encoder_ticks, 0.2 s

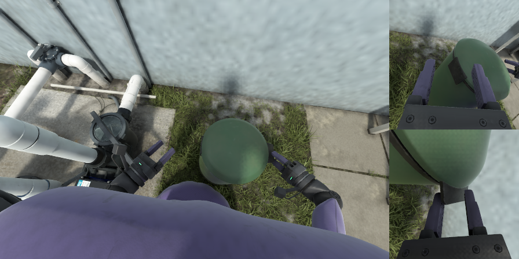R joints 8 20 25 60 102 -69 -18, 337 -258 360, 67 62 -40, 39 17 91, 26. L joints -25 17 -2 109 -41 29 -111, 289 118 450, 84 -51 -18, -41 -82 41, 48. Torso joints 14. Camera 194 8 901, 35 6 -93, 16 -99 0
2141,2271,2330,2735,3207,1262,1840,26,1758,2238,2022,3285,1579,2374,783,48,14

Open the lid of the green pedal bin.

2120,2295,2326,2813,3207,1225,1845,26,1749,2263,2050,3267,1612,2349,840,48,14
